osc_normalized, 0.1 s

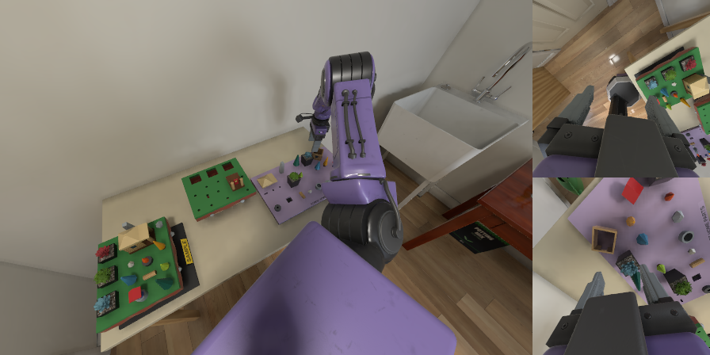R 392 -668 135, 0 0 -100, -73 69 0, 65. L 401 390 341, 0 0 -100, 50 -87 0, 94. Base. Head -45 53. Camera 103 -53 718, 42 -43 -80, -71 -70 0

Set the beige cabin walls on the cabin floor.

[-0.014, -0.065, -0.042, 0.003, 0.001, -0.112, -0.39, 0.000, 0.000, 0.000, 0.000, 0.000, 0.000, -1.00, 0.000, 0.000, 0.000, 0.000, 0.000]
